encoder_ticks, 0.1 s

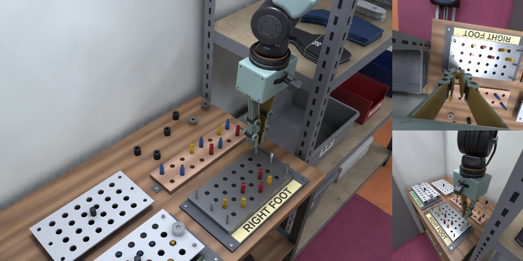R joints -30 47 103 0 29 19, 716 388 956, 2 1 -100, -20 98 0, 10. Torso joints 238. Base. Camera 153 949 1688, 61 -41 -68, -54 -84 1
1711,2582,3216,2043,2382,2260,10,238,0,0,2048

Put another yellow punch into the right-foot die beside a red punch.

1695,2562,3276,2047,2353,2273,9,238,0,0,2048
